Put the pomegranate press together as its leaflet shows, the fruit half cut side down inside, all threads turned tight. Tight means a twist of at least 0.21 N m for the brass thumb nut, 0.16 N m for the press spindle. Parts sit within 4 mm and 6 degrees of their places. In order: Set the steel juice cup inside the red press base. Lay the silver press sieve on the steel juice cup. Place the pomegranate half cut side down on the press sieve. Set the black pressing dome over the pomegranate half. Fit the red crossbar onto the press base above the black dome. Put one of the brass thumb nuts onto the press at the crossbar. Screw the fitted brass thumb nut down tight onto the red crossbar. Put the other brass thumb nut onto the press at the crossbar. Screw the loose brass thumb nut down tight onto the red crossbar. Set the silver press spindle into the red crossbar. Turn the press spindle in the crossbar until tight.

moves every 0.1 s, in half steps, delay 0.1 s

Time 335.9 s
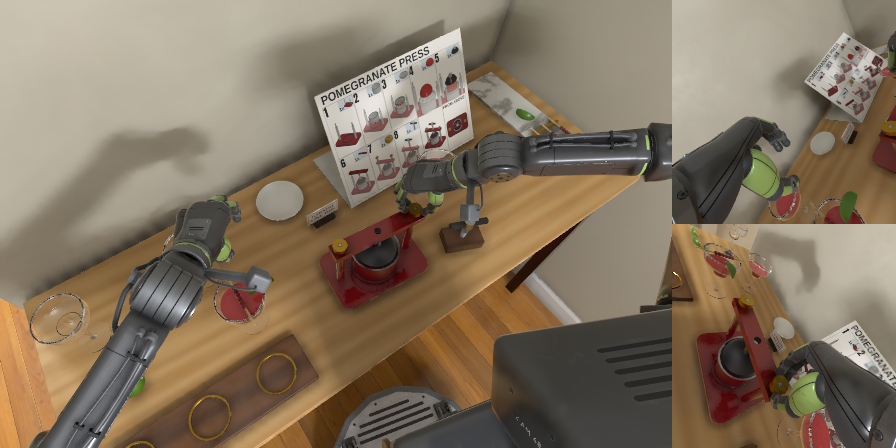C560 R532679365500600501408500539024t514526625i524566626m506565626r490540566l479539559e627615343 L447650332500595531500531405044t515482624i524423625m507424625r490459566l479460559e414626226

Rt502521493i498490496m500490495r500500499l500500499
Rt504535485i497483494m499483492r500500497l500500497
Rt506544478i496478491m499479489l501500497
Rt507544478i497477491r500500497
Rt507544477i497476490m499479489r500500497l501501498
Rl500501498
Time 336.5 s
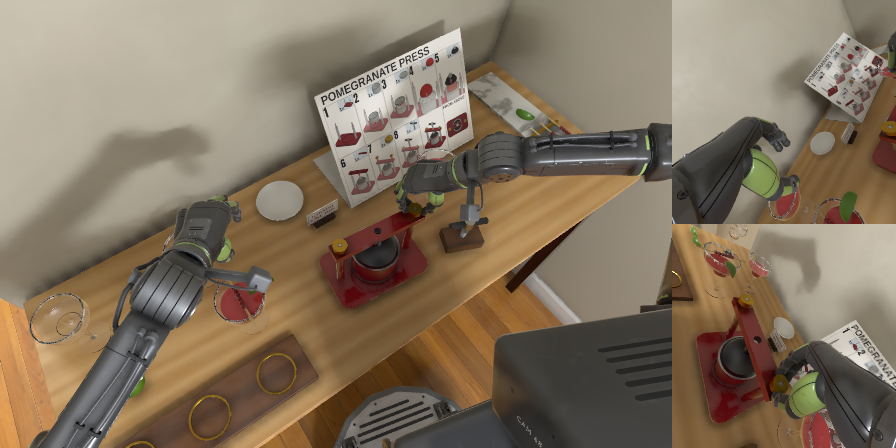C560 R532680365500600500408500539020t514529624i524565626m506563625r491540563l479539556e627615343 L447650332500595531500531405044t515482624i524423625m507424625r490459566l479460559e414626226

Rt506541479i494477491m501482492r500500497l500500498
R498496498t506537482i493479492m505487494r500500497l500500498
Rt506535484l500501498
Rt504532486i494481493m501488494r499501498l500501498
Rt502529489i495482494m501490496l500501498
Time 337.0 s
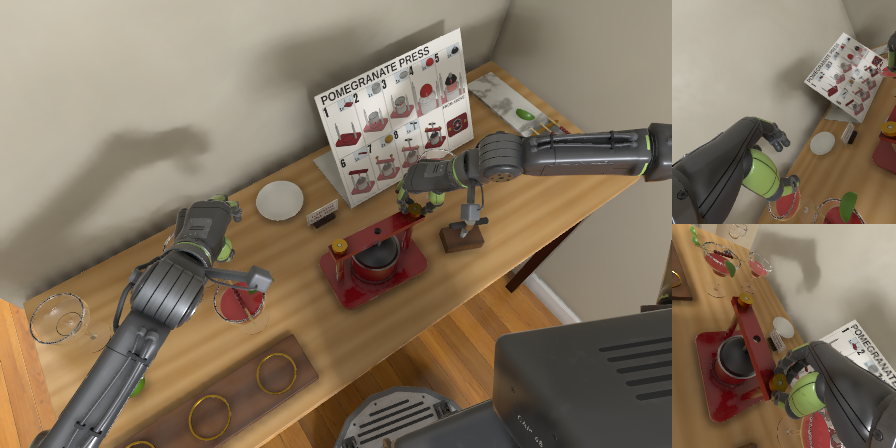C560 R532680365500600500408500539018t516530624i527566626m505561624r491540559l479540553e627615343 L447650332500595531500531405044t515482624i524423625m507424625r490459566l479460559e414626226

Rt501526490i496483494m501492496r500501499
R497498494500508500500t501524491i496484495m501493497r500501499l500501499
R497498494498520500500t501523492
R497498494498528500500t502525491i496483494r500501499
R497498494500532500500t503530488i496481493m500490496r500501499
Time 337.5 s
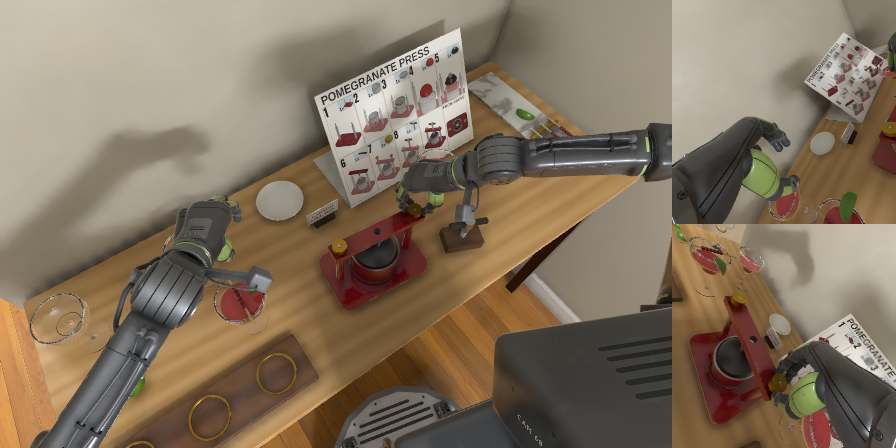C560 R532680365500600500412500548019t514529624i525566626m506561624r490541557l478542551e626615343 L447650332500595531500531405044t515482624i524423625m507424625r490459566l479460559e414626226

R497498494500532500500t505532487i496480493m499489495
R499498496500532500500t507534485m499487494r499501499e482490505
R499498496500532500500t509535485i496480492
R500498498500534500500
R500498498498526500500t513534485
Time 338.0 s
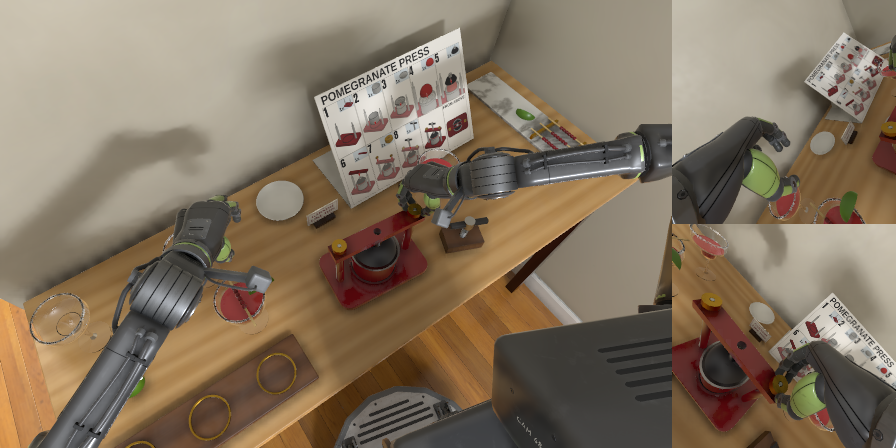C560 R532680365500600500431500572018t508530624i524564625m506562625r490543556l478542551e623613344 L447650332500595531500531405044t515482624i524423625m507424625r490459566l479460559e414625226

hold
Rt516533487i497482494
Rt515532487m500490496
R500498498
Rt513531487m500493497
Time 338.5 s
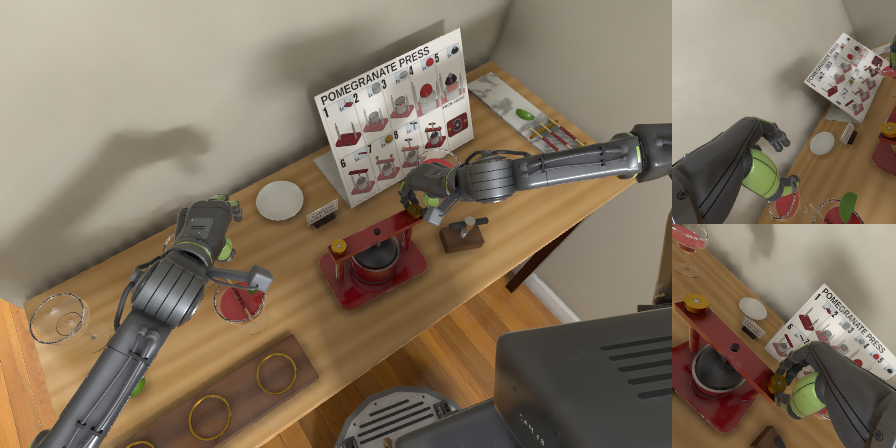C560 R533680366500600500437500578016t510531624i524565626m506558624r489543556l478542551e622612345 L447650332499595530500530405044t515482624i524423625m507424625r490459566l479460559e414625226

R497498496
Ri497480492
hold
Rt507518495i498488497m500497499
Rt501502500i500499500m500499500
Rt500498500i500502500m500502500
Rt500497500i500504500m500504500
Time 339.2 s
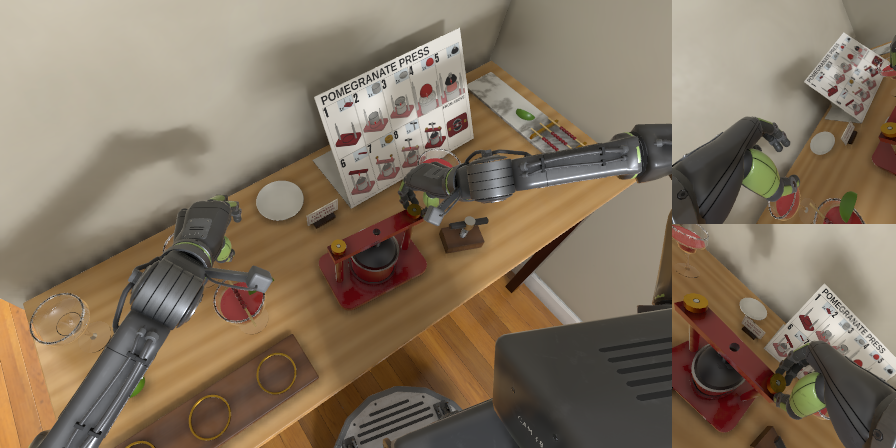C560 R532680366500600500437500578018t511529624i524566626m506558624r489543556l478542551e622613345 L447650332500595531500531405044t515482624i524423625m507424625r490459566l479460559e414625226

Rt502492499i499509499m500511500r500499502l500499501
Rt504490500m500516501r500499504l501498503
Rt505490500i500504500m500512501r501497504l501498506
Rt503497500m500506501r500499505l500500504
Rt501501500l500499502
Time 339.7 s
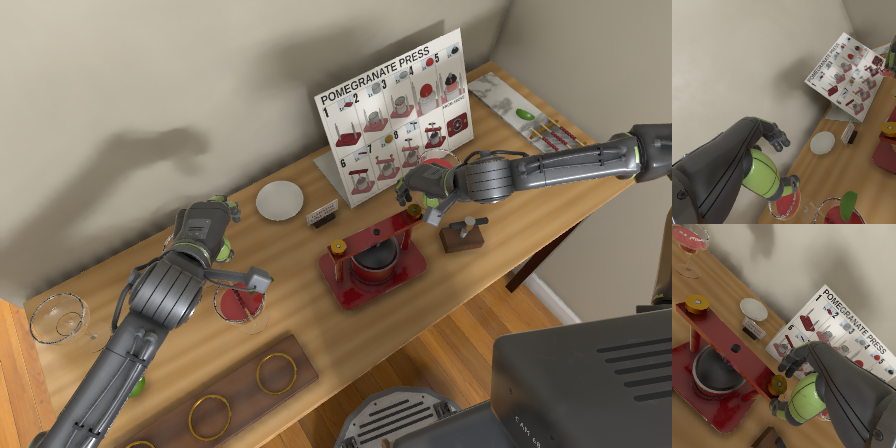C560 R532680365500600500437500578041t514518624i524574625m506574625r490540560l479540555e621613345 L447650332500595531500531405044t515482624i524423625m507424625r490459566l479460559e414625226

Rr500500503l500500502
R502498498500492500500r500500502
R502498498502478500500r500500502
R502496498502460500500r500500502l501500502
R504498497500444500500r500500502
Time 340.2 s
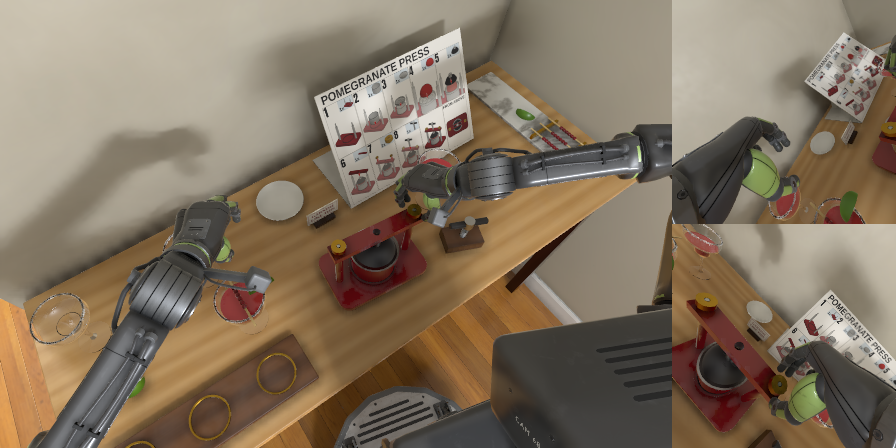C560 R532680365501600500428500570039t515519624i524574626m506574625r490540564l478540558e623613344 L447650332500595531500531405044t515482624i524423625m507424625r490459566l479460559e414625226

R504498497500438502500
R502496500502438502500r500500501l500499501
R502494500502446502500
R502498500502458502500
R502498500502472500500e500508502
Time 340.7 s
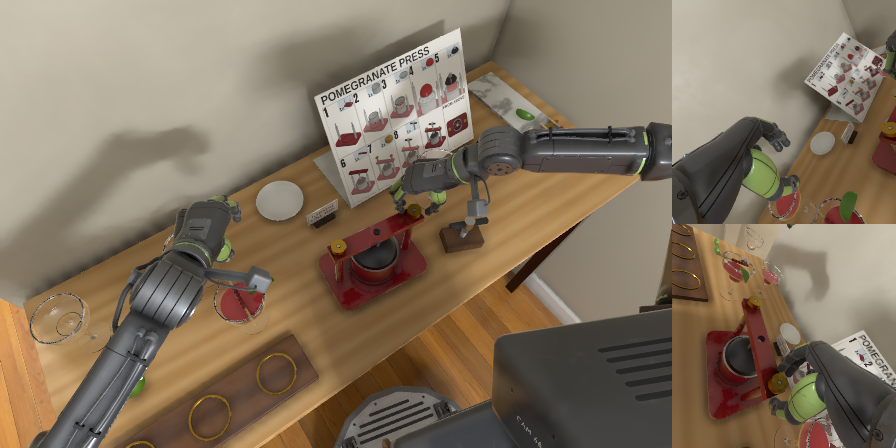C560 R532679365500600500403500524039t515520624i524574626m506574625r490540566l478539560e627617343 L447650332500595531500531405044t515482624i524423625m507424625r490459566l479460559e414625226

hold
hold
hold
R501500494
R499500490
R497500490
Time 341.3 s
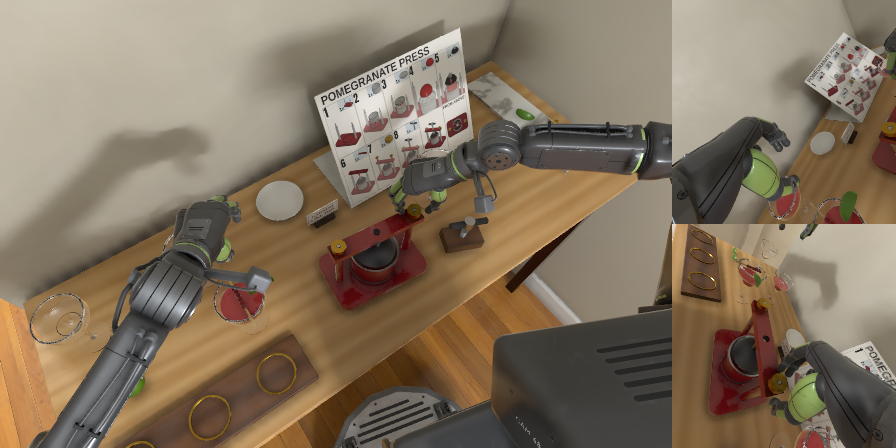C560 R532679364500600500401500515039t515520624i524574626m506574625r490540566l478539560e627618344 L447650332500595531500531405044t515482624i524423625m507424625r490459566l479460559e414626226

hold
R501498496
hold
hold
hold
Rt500511501i500487500m500489501
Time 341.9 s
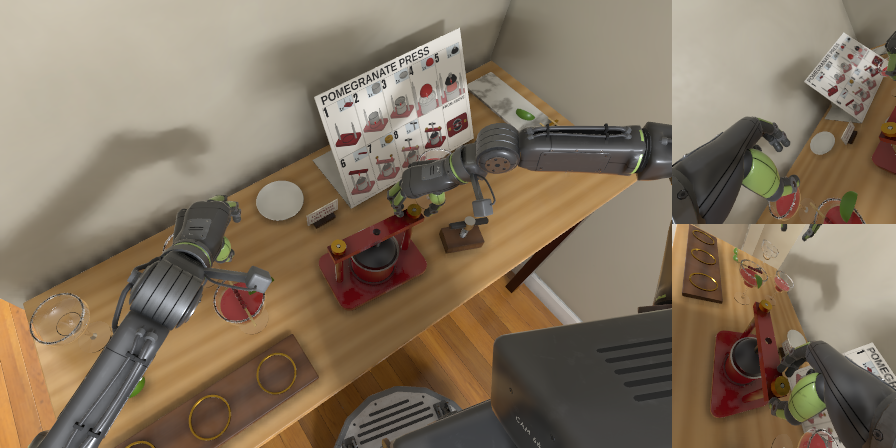C560 R531680363500600500401500515039t515520624i524574626m506574625r490540566l478539560e626617344 L447650332500595531500531405044t515482624i524423625m507424625r490459566l479460559e414626226

hold
Rt500511500i500493499m500488500
Rt500501499i500497499m500496499
R502500498t502518494i498490497m500491496r500500499l501500498
Rt504533487i497482494m500484492r500500497l501500497
Rt504534486
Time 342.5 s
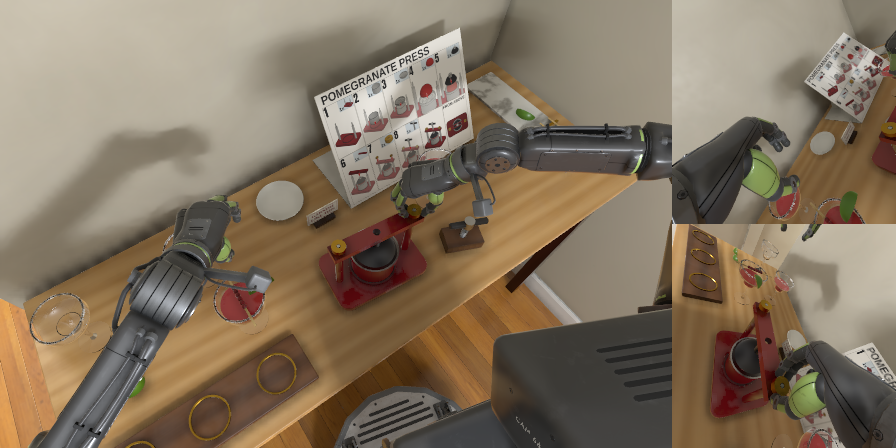C560 R531680363500600500401500515022t515526625i524563625m506565626r490540566l479539560e626617344 L447650332500595531500531405044t515482624i524423625m507424625r490459566l479460559e414626226

R502498498t504534486i497483494m499484492r500500497l501500497
Rt503534486r500500497
Rt504536484i497481493m499482492l501501497
Rt504537484r500500497
Rt504537483l500500498
Rt504538482i496481492m499482491r500501497l500500498
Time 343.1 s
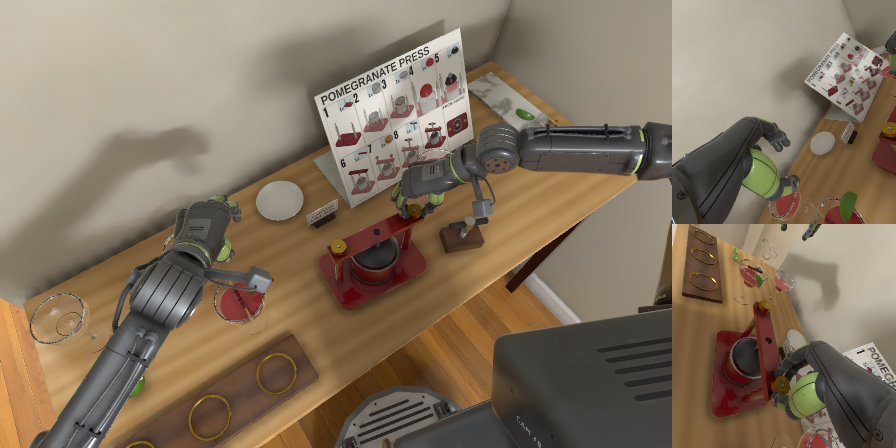C560 R531680363500600500401500515020t515528624i525562625m506564625r490540560l479540554e626617344 L447650332500595531500531405044t515482624i524423625m507424625r490459566l479460559e414626226

Rt505540481i496480492m499481490
R500498498500506500500t504538482m500481491
R500498498500520500500t504537483i496481492m500482491r499501498l500501499
R499498496500530500500t504536484i496482493m500483492
R499498496500534500500t505535485i496483493m499483492r500501499
R500498500500528502500t507534486i497484494r500502499l500501499
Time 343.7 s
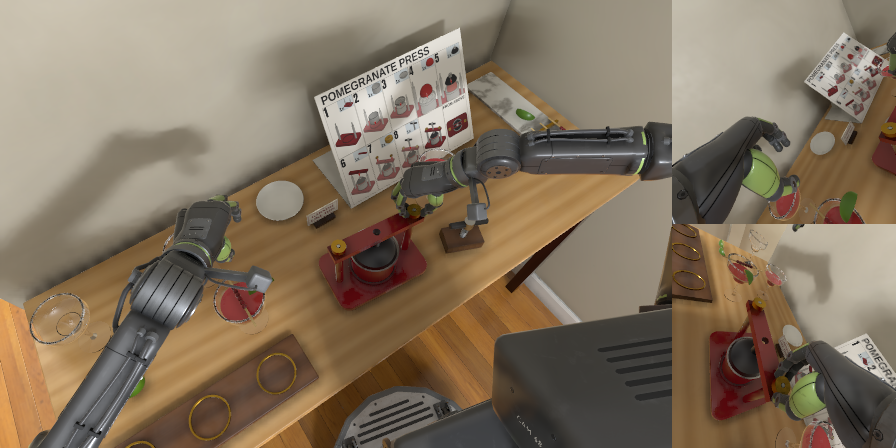C560 R531680363501600500404501528020t512528624i524561625m505565625r490541557l479540552e626615343 L447650332500595531500531405044t515482624i524423625m507424625r490459566l479460559e414626226

Rt509533486m499483492
Rt510533487i496486495
Rt511532487m500483493
hold
R500498500500508500500t511532487
R500498498498520500500t511532487e492488501
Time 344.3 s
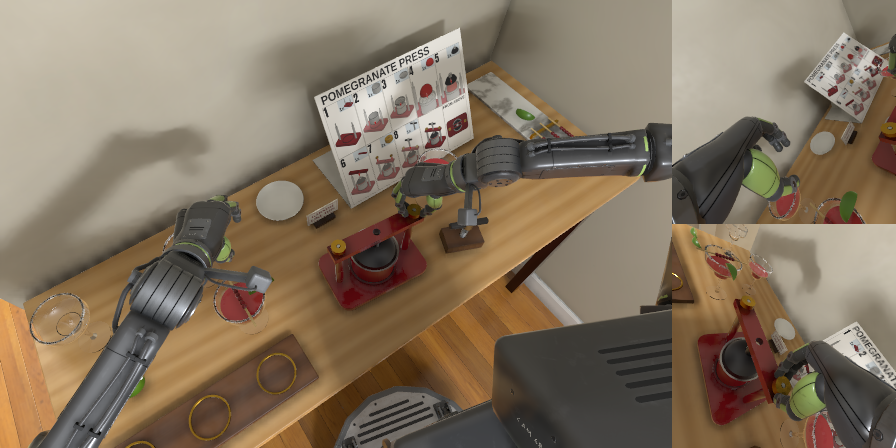C560 R531680363500600501408500540020t511528624i524561625m507565626r490543556l478541551e626614343 L447650332500595531500531405044t515482624i524423625m507424625r490459566l479460559e414626226

R502498498498530498500
R502498500500534498500t513531488m498483493
R502498500500526500500
R502498502500514500500t517530488i497487495
R502498502t518530489m499483493
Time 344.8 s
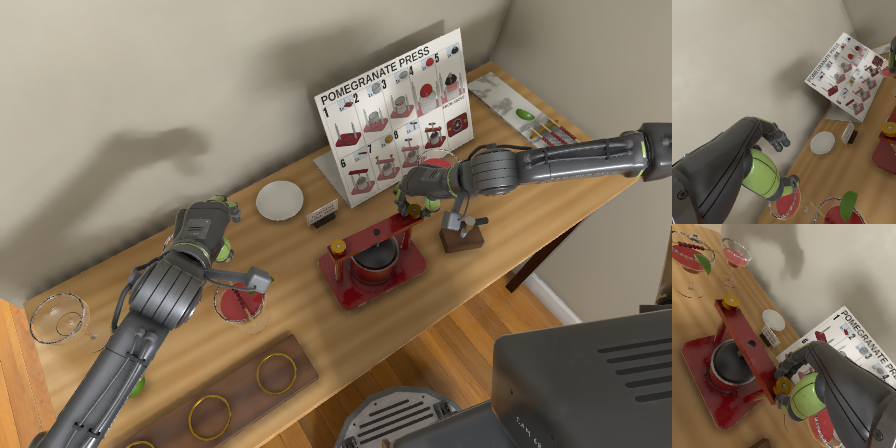C560 R531680363500600500419500559019t507528623i524560625m506566626r490543556l478541551e624612344 L447650331500595531500531405044t515482624i524423625m507424625r490459566l479460559e414625226

Ri497489496
Rt501527488i498488495m499480490
R508498499500500500500t492515493i498489495m500485492
R509498495t492512495i498487495m500485493
Ri498487495
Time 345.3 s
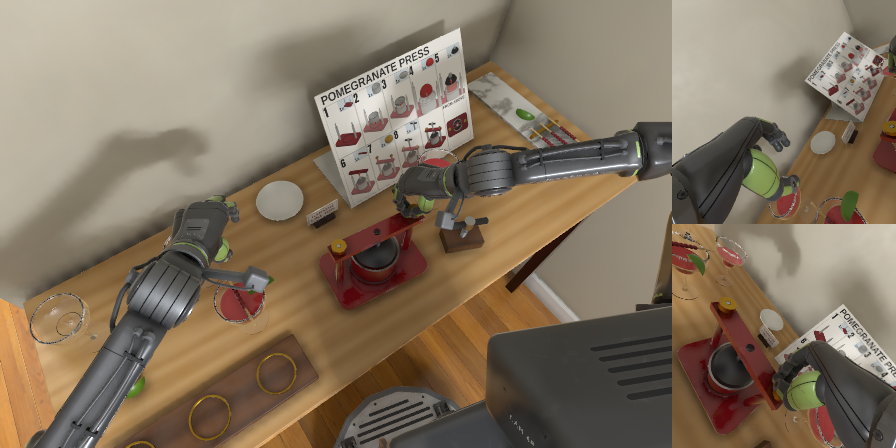C560 R529680364500600500420500560000t527550617i523555623m505560624r490543556l478541551e623612344 L446650332500595530500530405044t515482624i524423625m507424625r490459566l479460559e414625226

Rt493513494i498486495m499485493
Rt493514493i498484494m498483493
hold
Rt493510495i499487495m498486494r500500501l500500501
Rt493494501i500500499m500498497r500498503l501499503
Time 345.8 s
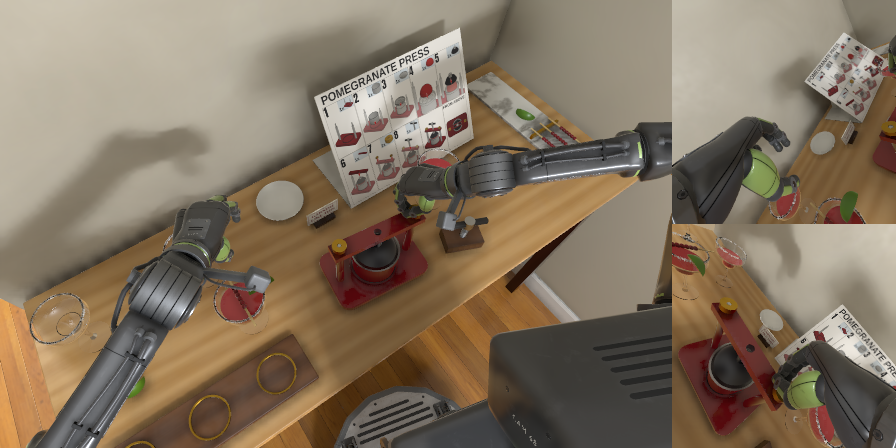C560 R529680363500600500420499561000t527550618i522555625m506558625r490543556l478541551e623612344 L446650332500595531500531405044t515482624i524423625m507424625r490459566l479460559e414625226

Rt490475505i501514501m501511500r500497506l501498507
Rt489468506i501517502m501516501r500498508l500499504
Rt488466506i501516501m501516501l500499502
Rt486468505m500508501r500500504l500500502
Rt487479501m500502500
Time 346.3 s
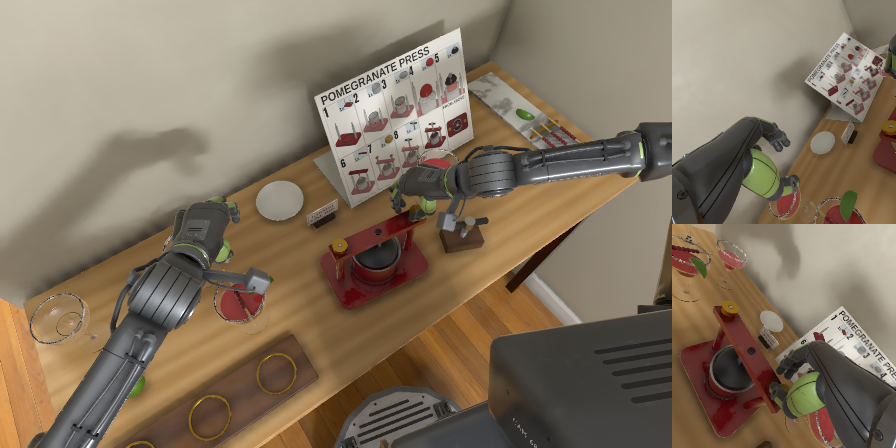C560 R529679363500600500420500561028t522529622i524572627m506572625r490540564l478540556e623612344 L446650331500595531500531405044t515482624i524423625m507424625r490459566l479460559e414625226

Rt497497501m500499500
Rt502506500l500500502
Rt504509501i500499500
R502496498500492500500t503506500i500499499
R506496501500478500500
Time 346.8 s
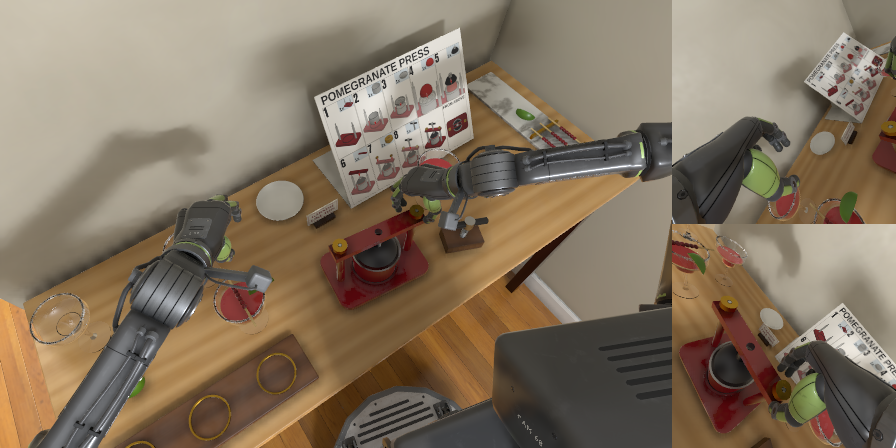C560 R530680363500600500420500561043t514517624i524575626m506574625r490540566l478540559e623612344 L447650332500595530500530405044t515482624i524423625m507424625r490459566l479460559e414625226

R508498503502460500500
R506498501502446500500
R504498501502440502500
R502498502502440502500
R502498500502446500500
